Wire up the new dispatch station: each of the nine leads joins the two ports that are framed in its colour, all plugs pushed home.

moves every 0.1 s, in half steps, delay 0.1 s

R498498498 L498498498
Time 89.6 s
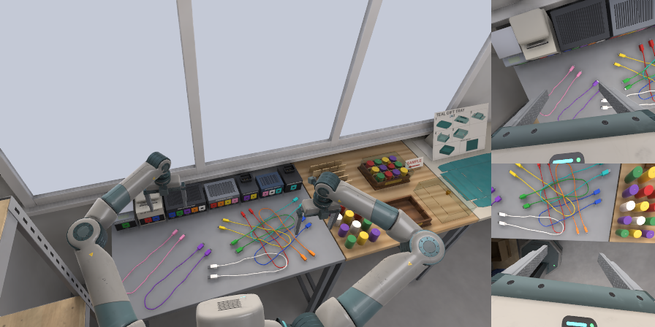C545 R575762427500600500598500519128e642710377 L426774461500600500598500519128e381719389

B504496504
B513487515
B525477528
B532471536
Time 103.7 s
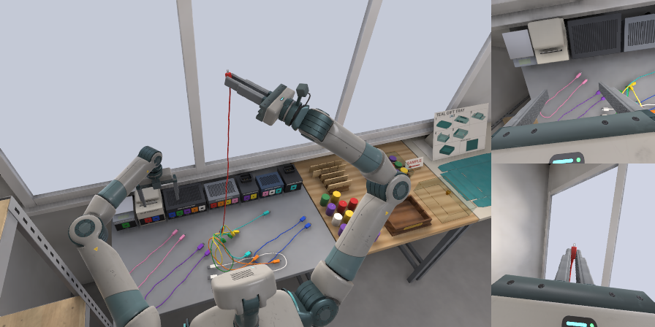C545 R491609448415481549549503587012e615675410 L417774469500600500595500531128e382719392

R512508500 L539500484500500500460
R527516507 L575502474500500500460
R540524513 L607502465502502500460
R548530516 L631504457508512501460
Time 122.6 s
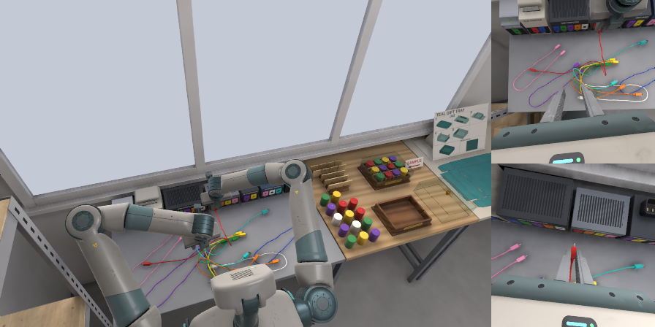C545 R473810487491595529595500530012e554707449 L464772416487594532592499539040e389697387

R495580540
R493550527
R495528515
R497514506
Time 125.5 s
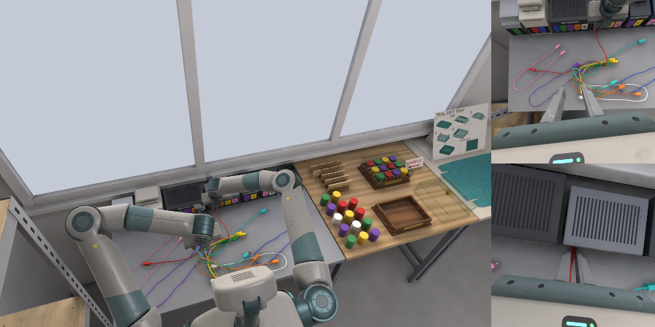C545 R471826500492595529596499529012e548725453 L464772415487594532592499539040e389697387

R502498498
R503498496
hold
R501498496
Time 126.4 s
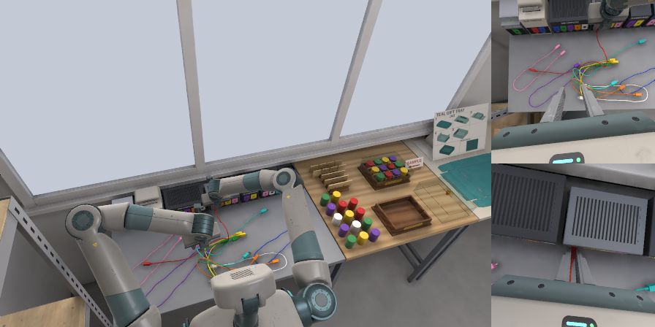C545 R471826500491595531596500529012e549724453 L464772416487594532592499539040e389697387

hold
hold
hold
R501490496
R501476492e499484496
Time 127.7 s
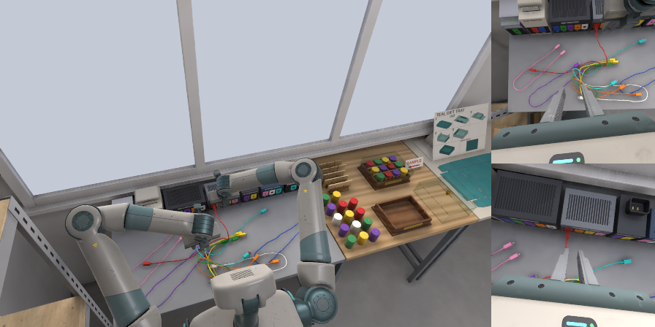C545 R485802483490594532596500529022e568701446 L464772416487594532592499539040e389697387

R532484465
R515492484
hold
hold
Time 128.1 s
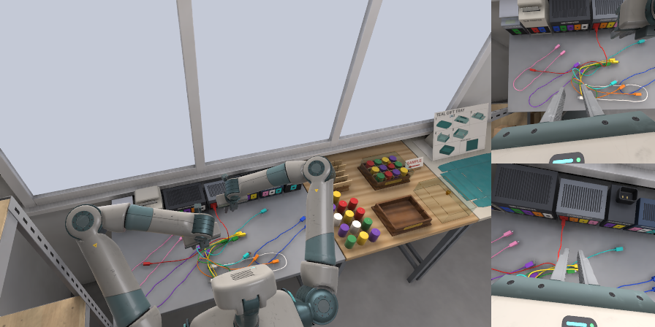C545 R490799477491595531596500529022e573699445 L464772416487594532592499539040e389697387

hold
hold
B500497500
B499489500
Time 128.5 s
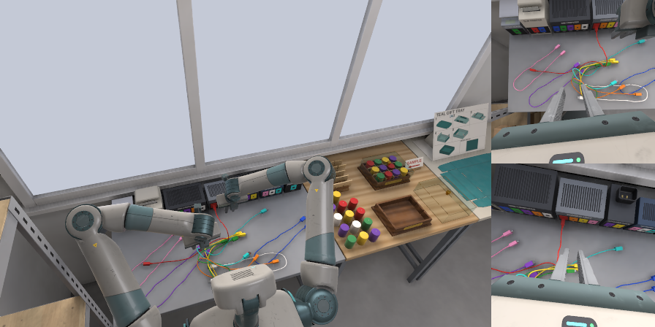C545 R490799477491595531596500529022e573699445 L464772416487594532592499539040e389697387

B498478500
B496466500
B495455500
L508498499500500502500 B495447500
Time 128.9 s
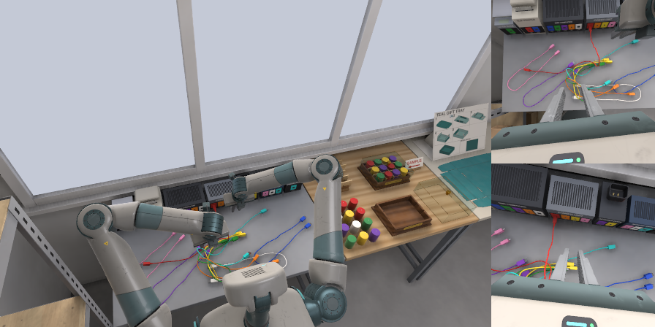C545 R504799480491595531596499529022e587699448 L477772419487594532592499539040e403697390

L504498499 B495441500
B494437500
B493436501
B493437500
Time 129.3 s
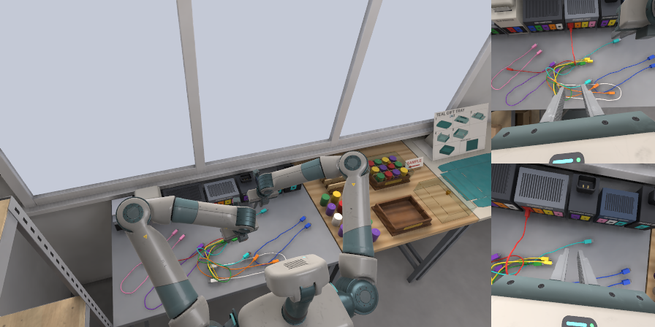C545 R530799486491595531596500529022e613699454 L504772425487594532592500539040e430697396

B494439500
B495444500
B495451500
B496460500
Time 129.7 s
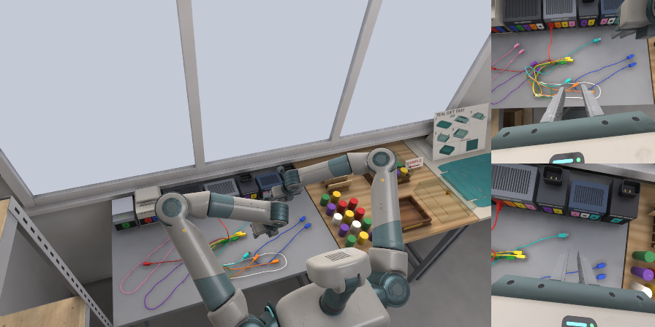C545 R553799491491595531596500529022e632699458 L527772429486594532592500539040e449697400

B497471500
B498483500
B499493500
hold
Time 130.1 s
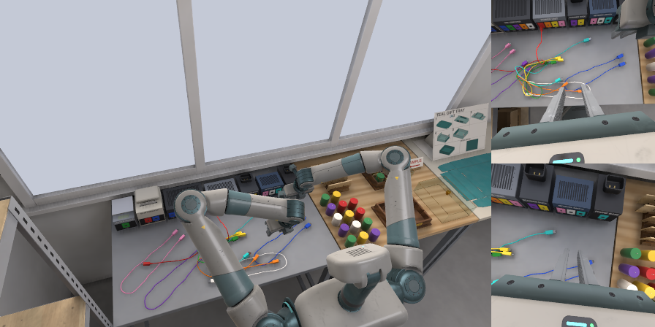C545 R564799493491595531596500529022e645699461 L537772432486594532592500539040e462697403

hold
hold
hold
hold
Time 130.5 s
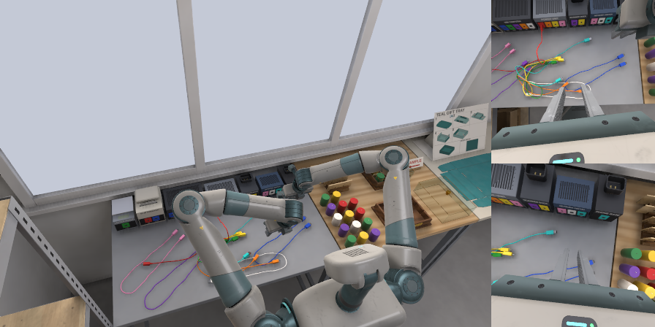C545 R563799493491595531596500529022e646699461 L536772431487594532592500539040e462697403

hold
hold
L496500497500500500490
L484502497500496500500
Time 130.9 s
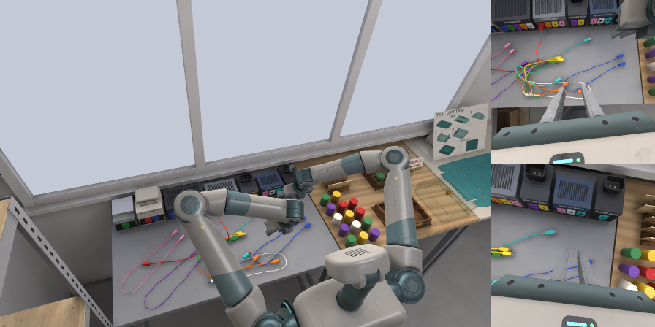C545 R563799493491595531596500529022e646699461 L537772431487594532592500539035e463697403

L464508496502490500500
L430518496502482500500
L397526495504476501500
L375532493504470503500e407542438
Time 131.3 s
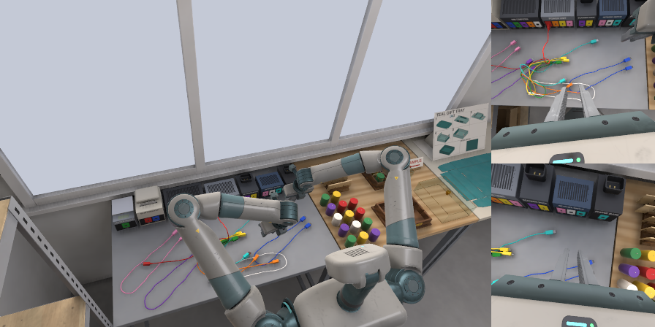C545 R564799493491595531596500529022e646699461 L529775431484594531589500546030e458699400

L363536493504466503500e409544428
L361536493502466502500e412548420
L363536493502466502500e416552417
L363534493503466505500
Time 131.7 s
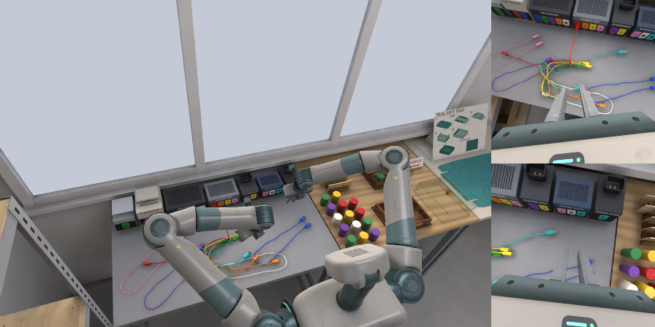C545 R563799493491595531596500529022e646699461 L504781430477593529578499563030e441707387

L361534493503464505500
L361536493503464505500
L361536493503466505500e447550416
L363536493503466505500
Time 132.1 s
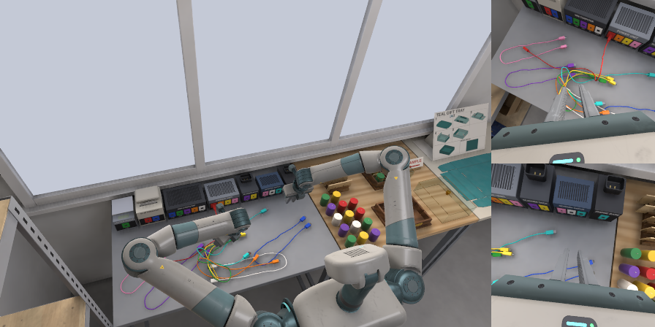C545 R563799493491595531596500529022e646699461 L478788429470592524562500579030e428718371

L363534495503466505500
L363534495503466505500
L363534495501466506500
L363534495501466506500e482532448
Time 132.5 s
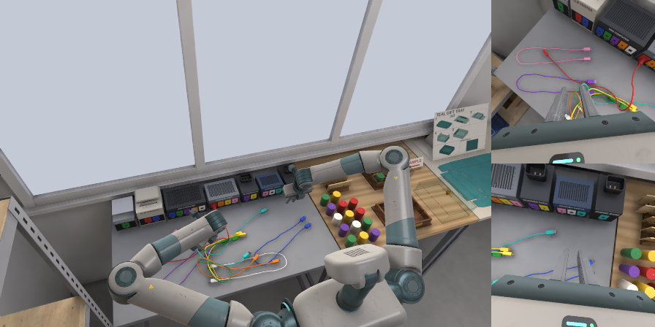C545 R563799493491595531596500529022e646699461 L453795428463591518544499590030e420726355

L363534495501466506500e487528457
L363534497503466507500e490524464
L365536498503466507500
L367542496503466505500
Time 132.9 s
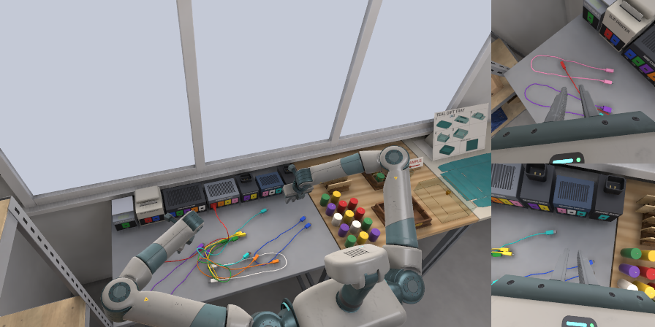C545 R563799493491595531596500529022e646699461 L427803426458590510523500597030e417732345

L375552497501466504500
L391572498501468506500
L415584500501470506500
L443576501501478504500
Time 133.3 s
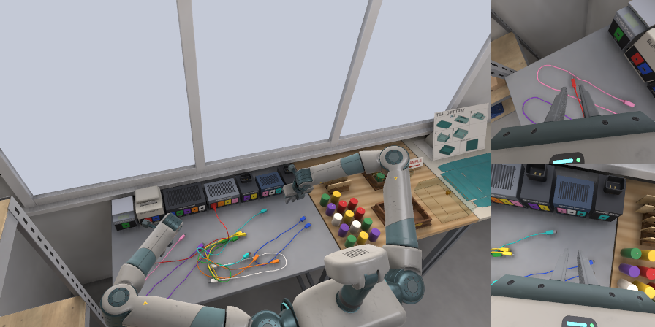C545 R563799493491595531596500529022e646699461 L405814425455589500502501600030e416737343

L465554502502486502500
L486526502502494502500e503506519
L498508502e502496511
hold
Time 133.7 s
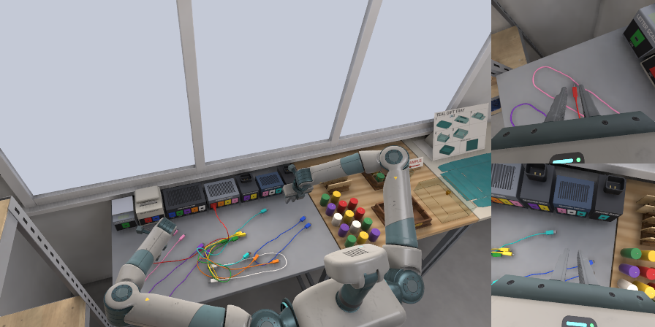C545 R563799493491595531596500529022e646699461 L398824425453588496493500600030e416741346

hold
hold
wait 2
L504496499
L506496501
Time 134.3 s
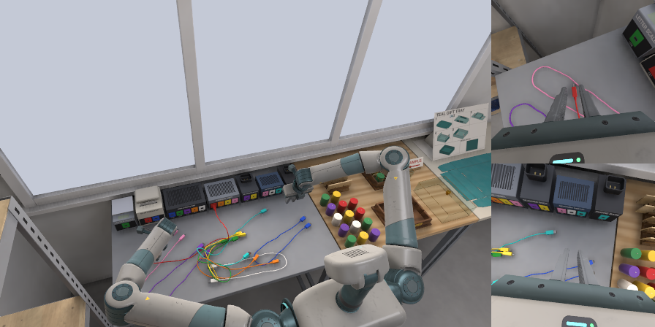C545 R563799493491595531596500529022e646699461 L398824425453588497493500600030e416741346

L506496501
hold
hold
L503504496500500500496
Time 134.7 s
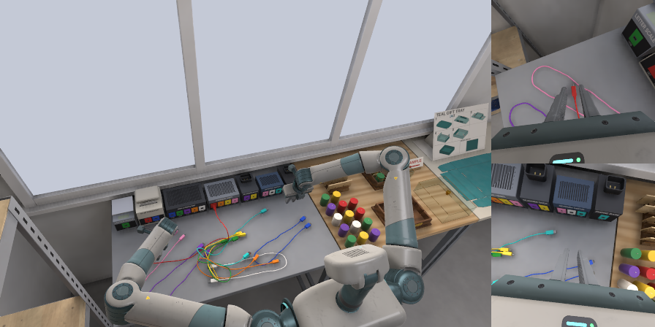C545 R563799493491595531596500529022e646699461 L399824426453588497493500600030e416741347

L503514496
L503526496
L503534496
L502532498
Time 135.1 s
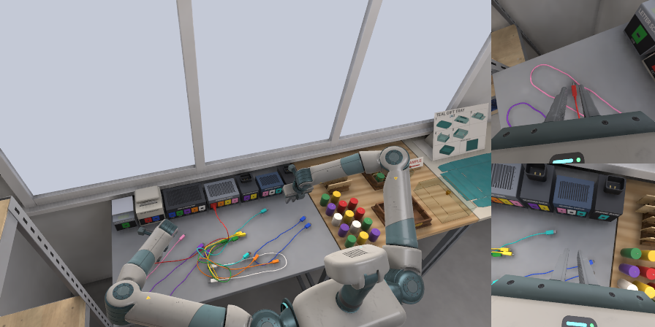C545 R563799493491595531596500529022e646699461 L399828425453588496493500600030e416742347

L502526498
L502514498
L502508498
hold
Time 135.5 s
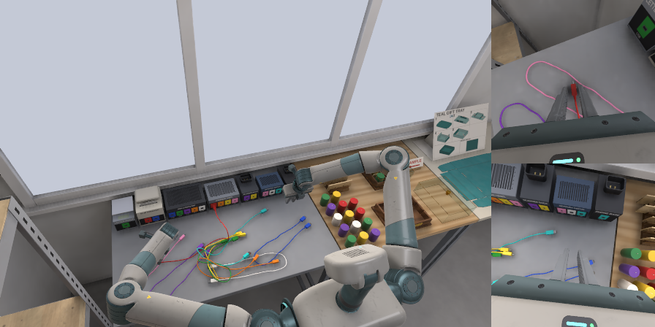C545 R563799493491595531596500529022e646699461 L399832425453588496493500600026e416744348

hold
hold
L502496498502500500474
hold
hold
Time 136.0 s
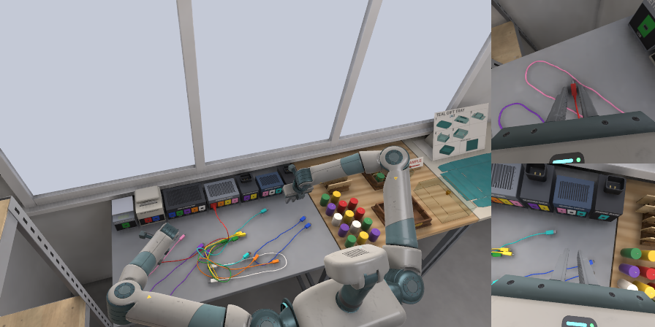C545 R563799493491595531596500529022e646699461 L399832425453588497493500600018e416744348

hold
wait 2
L502482498
L502462500500506500500
L503430505500528500500
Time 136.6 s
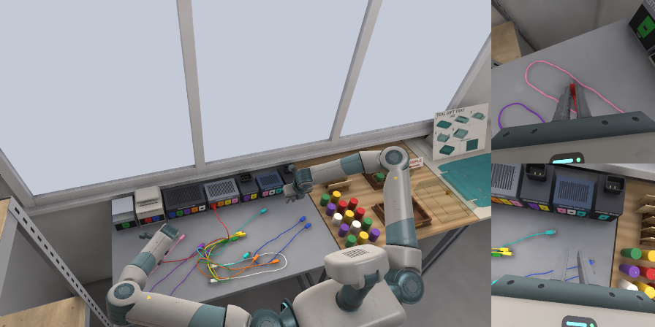C545 R563799493491595531596500529022e646699461 L399831425453588497493499600012e416743347

L502408514500552502500
L499404540500574502500
L496418572500584502500e498480475
L493448600500590502500e502480502
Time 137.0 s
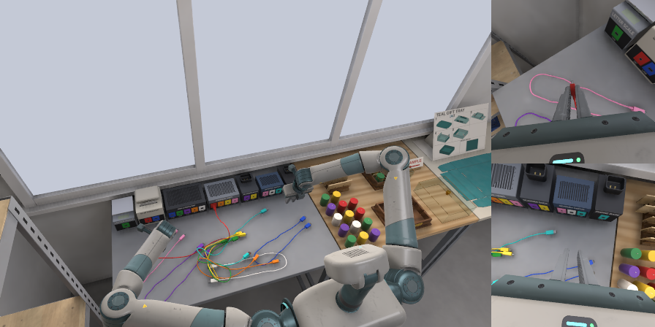C545 R563799493491595531596500529022e646699461 L399818428454588510521500598012e415740339

L493476616502592502500
L493498616502590500500
L491508612504588501500
L490524606504580501500
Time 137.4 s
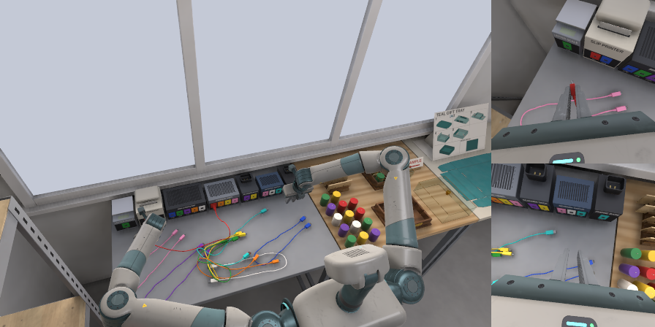C545 R563799493491595531596500529022e646699461 L397812448467588533570500571012e416738341

L489542600504574501500
L488552583502552502500
L490554559502528502500
L494542536
